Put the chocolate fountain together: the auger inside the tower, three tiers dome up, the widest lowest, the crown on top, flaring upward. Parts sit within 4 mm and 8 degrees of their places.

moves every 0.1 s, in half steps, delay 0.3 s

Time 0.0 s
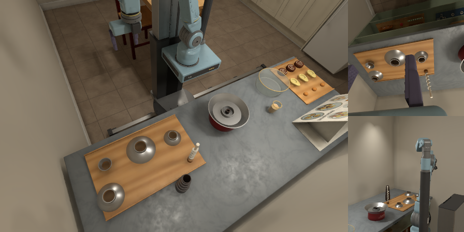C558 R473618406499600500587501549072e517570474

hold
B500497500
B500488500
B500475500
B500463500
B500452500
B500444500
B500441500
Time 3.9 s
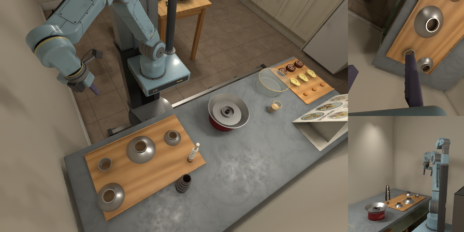C558 R446628349524597506593479471072e459577424

R547516459506536491500
R543514459506536491500
R546514457506536491488
R548516457508536489500
R545516459508536489500
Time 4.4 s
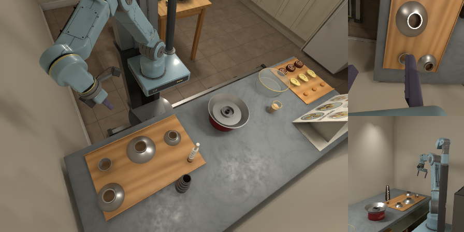C558 R459632338533594502576475440072e459580416

R545516459506536491500
R548516457506536491500
R548516457506538491500
R546516457506536491500
R545514459508536491500
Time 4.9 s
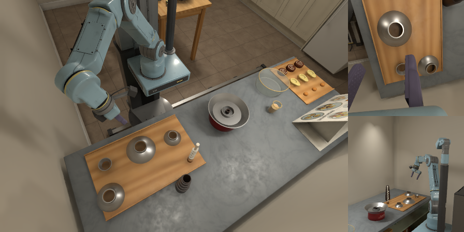C558 R472636326542591496549473417060e463583409

R543514459508536491500
R546518457506538491500
R546516457506536491500
R543514459506536491500
R544516457506536491500
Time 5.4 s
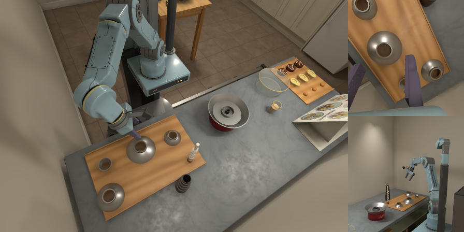C558 R483640316546588488519477405060e468586402

R543516459506536491500
R543516459506536491500
R543516459506536491500
R543514459506536491500
R546516457506536491500
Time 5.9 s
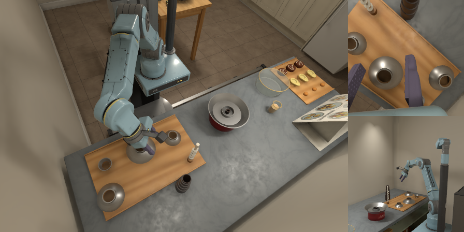C558 R497645303548584475480483404060e475590397

R543516459506536491500
R544516457506536491500e530522477
R543518459506534491500
R543524459506532491500
R543530460505526493500
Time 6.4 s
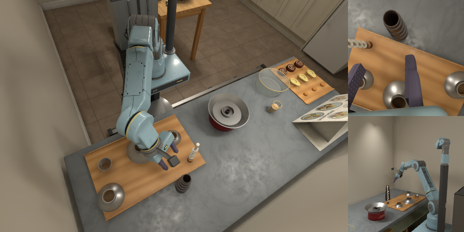C558 R509649292545582465447492415060e484595391

R536536465503516496500
R529536472500508498500
R519526485
R507512493
R501504496
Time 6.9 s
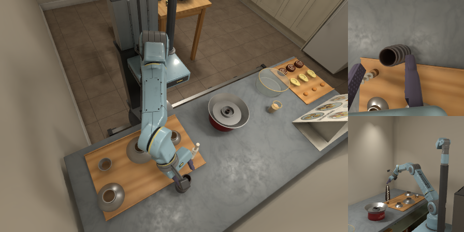C558 R520657281541581458429500430060e493603383

R500502498
hold
hold
R502510502
R503522505
R505540509
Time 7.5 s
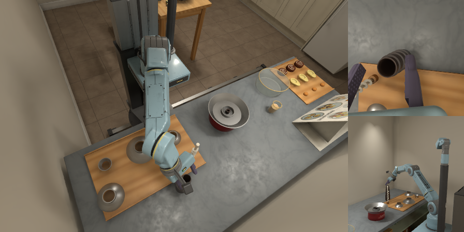C558 R522659280541581458429500430060e494606381

R506550511
R506548511
R505538509
R505522507
R503510505
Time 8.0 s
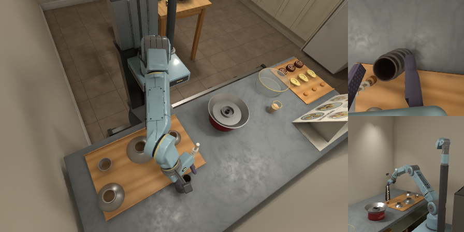C558 R523667281541581458429500430060e494606381

R504504503
hold
R500500500500500500460
R500500500500500500460
R500500500500500500460
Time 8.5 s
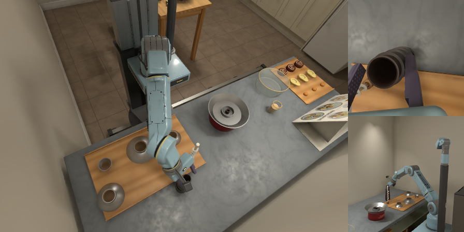C558 R524673283541581458429500430060e495607381

R500500500500500500460
R500500500500500500461
hold
hold
hold
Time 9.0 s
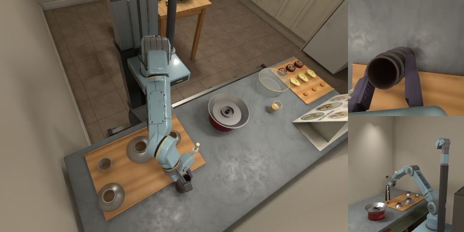C558 R524673283541581458429500430037e495607381

R500486500
R502468500
R507438505500498500500
R516416515500494500500
R533414532500488500500
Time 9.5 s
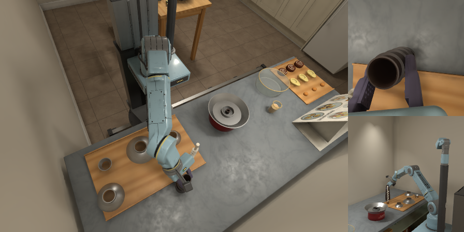C558 R524671283541581458429500430037e495606381

R555426548500482500500
R571448560500478500500
R578466570500474500500
R581476574500472500500e508466536
R581480574500472498500
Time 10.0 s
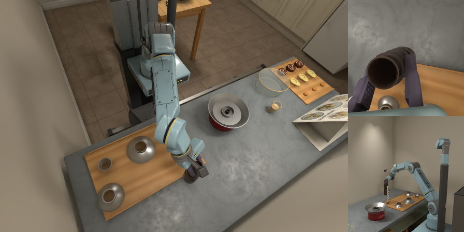C558 R533652291545581463437500423037e497598388

R581480574500472498500
R581480574502472500500
R581480576502472500500
R578482578500472500500
R569486582500472500500
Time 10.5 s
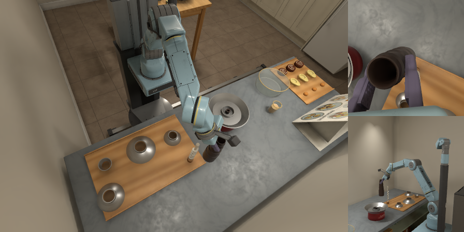C558 R555646311553581475459499409037e501589398

R564490590502474498500
R555496596502476498500
R548498601500478500500
R544502605500480500500
R540504604500480500500
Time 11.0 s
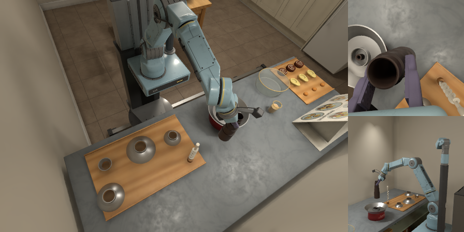C558 R574642334558581490483500402037e506584407

R538504602502480500500
R533504595502482500500
R528508576500486500500
R518510550500490500500
R508512524
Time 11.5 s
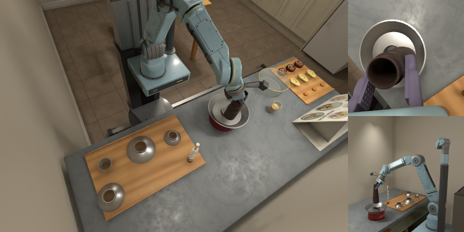C558 R585643362559581501502500400037e506577420

R503510509
R500506502
R500502500
hold
hold
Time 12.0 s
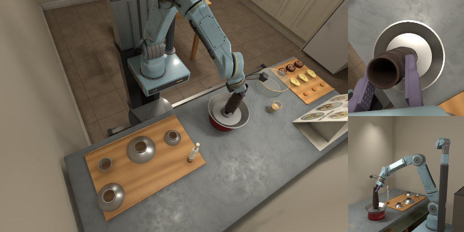C558 R588646371559581504508500400037e507575424

R496510497
R492520497
R494524497
R498522500
R498524500e497506483
R498526500
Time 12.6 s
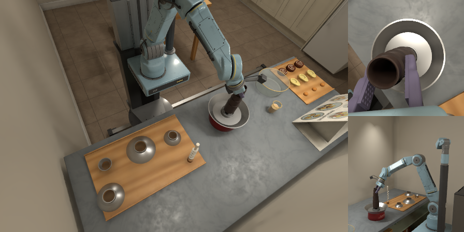C558 R588649371558581504508500400037e507576423

R498520500
R500512500
hold
hold
R500502500500500500514
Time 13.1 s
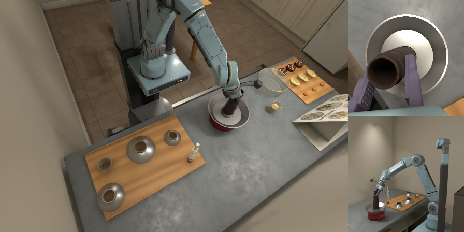C558 R587655371559581505508500400037e507577420

hold
hold
hold
hold
hold
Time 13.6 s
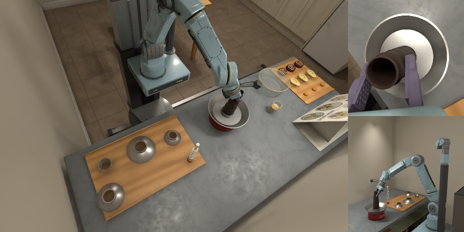C558 R587656371559581504508500400048e507577419

R495492495
R485480491
R469460489
R458448485500502500489
R449454467500506500500
R442472446502512502500
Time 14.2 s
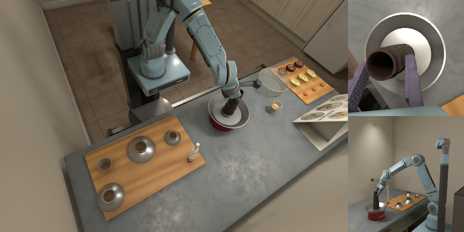C558 R585653369559581505508500400051e506577420

R439488427502516502500
R437494417500520502500
R437498415500522502500
R435498414502522502500
R435498414499520504500
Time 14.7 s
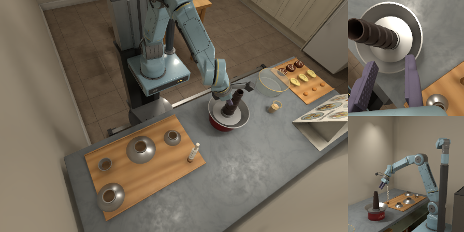C558 R570644356558581499498500400040e500575422

R433498414499520504500
R435498414500522502500
R433500414500522502500
R437510417500518502500
R441522425500514502500
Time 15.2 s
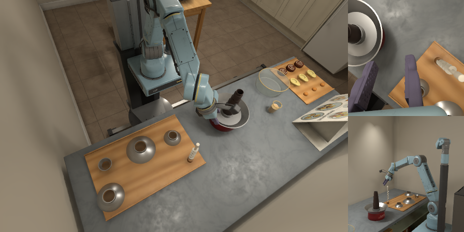C558 R553644333555583488478501402040e498579413

R454530446500510502500e484528461
R471530467
R487520484
R495512491
hold
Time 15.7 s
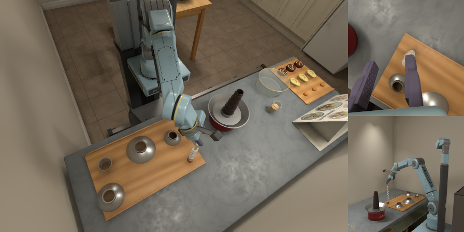C558 R538648314551584481465500406040e495586401

hold
hold
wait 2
R499512504
R501526508
R500536510
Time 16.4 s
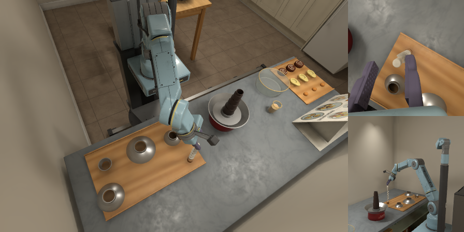C558 R537651312551584481465500406040e494588398

R502540511
R502530511
R503516509
R501506504
hold
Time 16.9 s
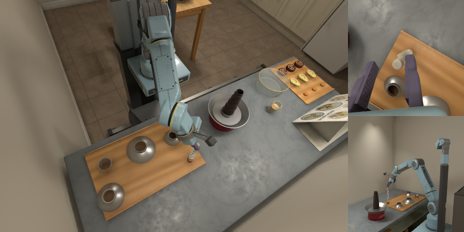C558 R537657314551584481465500406040e493588398

hold
R500498500500500500460
hold
hold
hold
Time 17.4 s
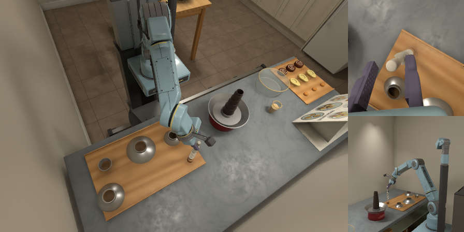C558 R537660315551584481465500406040e493588398

hold
hold
hold
hold
R500488500
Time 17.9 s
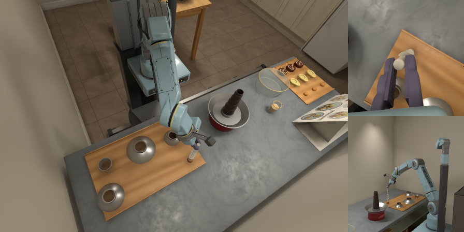C558 R537660315551584481465500406013e493588398

R500470500
R502442502
R505422505
R515408517500496500500
R527408531500492500500
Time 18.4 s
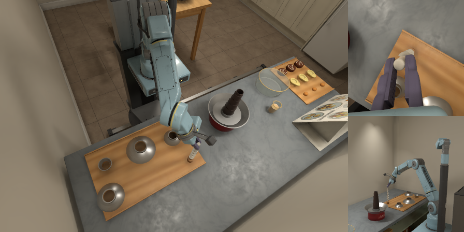C558 R537657315551584481465500406012e494588399

R541418545500490500500
R550426555500488500500
R555432562500486500500
R555436562500484500500
R554436564500484500500
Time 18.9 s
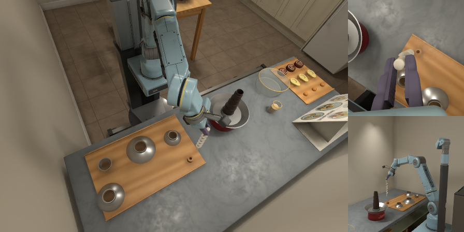C558 R543634321552584483470500405012e496582408

R554436564500486500500
R556434566500486498500
R558434564502484498500
R556438564502484500500
R556444564500486500500
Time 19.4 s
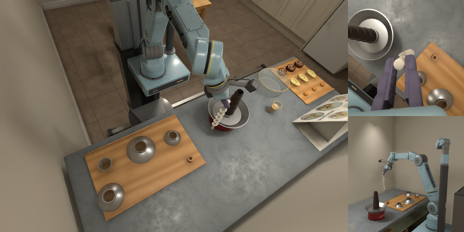C558 R556618337553584490482500402012e499576418

R559450571500486500500
R563460573500486500500
R567474574500486500500
R561486571500486500500
R546500554500490498500
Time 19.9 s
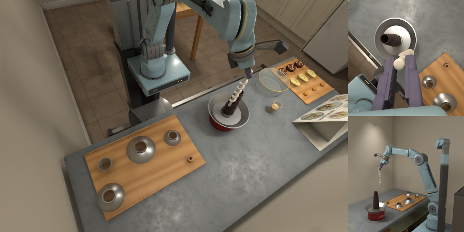C558 R572600357554584498496500400012e503574425

R531508535500494498500
R515512517500496500500
R507510507e494500497
R500506502e492500497
hold
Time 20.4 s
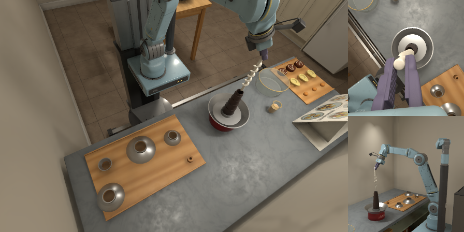C558 R586597373555584504507500400012e506573431

R500500500
hold
R500502500
R498514500
R496528499502500498500
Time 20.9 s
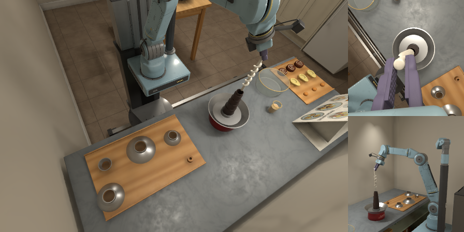C558 R587599374554584504508500400012e505573430

R494540499
R496544499
R498538500
R500532500
R500544500
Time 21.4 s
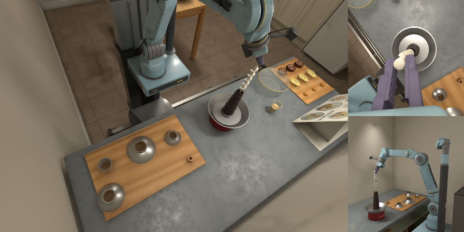C558 R586606374555583505508501400012e504572431

R500558500
R498568500
R498572502
R498576502
R500572500
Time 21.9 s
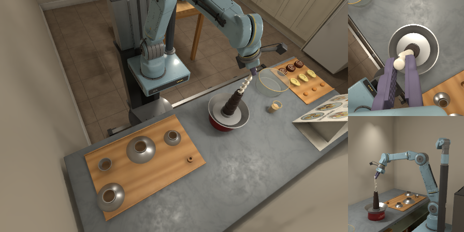C558 R586618374555583505508501400012e504572431

R500562500
R500554502
R498542502
R498536500
R500524500
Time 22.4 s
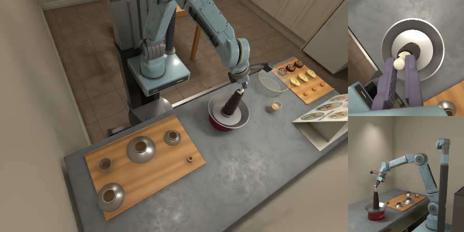C558 R586637374555583505508501400012e505573429

R500514500
hold
hold
hold
R500502500500500500514
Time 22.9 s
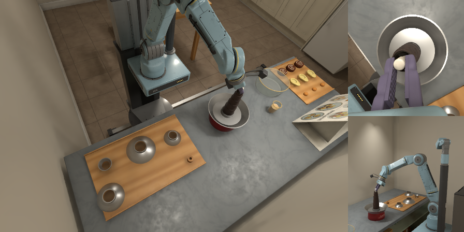C558 R586644374555583505508501400012e506574427

hold
hold
hold
hold
hold
hold
